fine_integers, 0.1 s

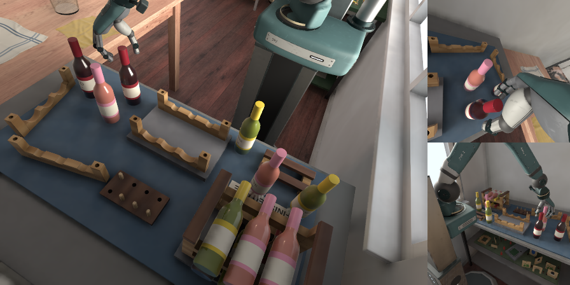R 421 -378 994, -14 16 -98, 65 -72 -21, 59, tips 15 6 124, 25 79 125, 7 80 125. Base. Camera 839 97 1427, -56 -19 -81, -49 86 13
42097,-37817,99413,-27419,-10552,1153,5895,1462,555,12422,2477,7941,12533,652,7960,12527,0,0,0

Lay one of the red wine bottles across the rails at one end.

42107,-37816,99426,-27432,-10538,1185,7102,1511,379,12420,2416,8893,12546,651,8919,12556,-5,0,2
